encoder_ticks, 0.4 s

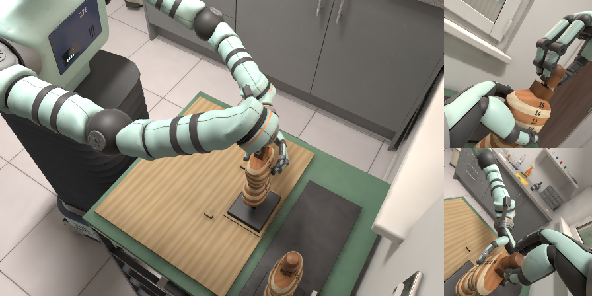R joints 89 23 -10 38 109 -124 -16, 646 -112 306, 0 0 -100, 13 99 0, 24, tips 13 20 105, 20 57 106, 5 57 105. L joints 68 21 -49 61 112 -20 37, 648 -107 224, -10 -97 -21, -99 10 0, 57, tips 13 -5 104, 20 -75 105, 6 -73 105. Torso joints 228. Base. Camera 765 -590 983, -23 52 -82, 92 40 -1
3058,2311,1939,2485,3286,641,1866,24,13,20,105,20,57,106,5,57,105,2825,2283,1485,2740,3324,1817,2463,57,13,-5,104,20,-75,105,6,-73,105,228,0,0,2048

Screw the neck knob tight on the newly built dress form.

3051,2313,1937,2498,3284,645,1878,5,14,39,99,19,46,103,5,47,102,2825,2283,1485,2740,3324,1817,2463,46,13,-13,105,20,-68,106,6,-68,105,228,0,0,2048
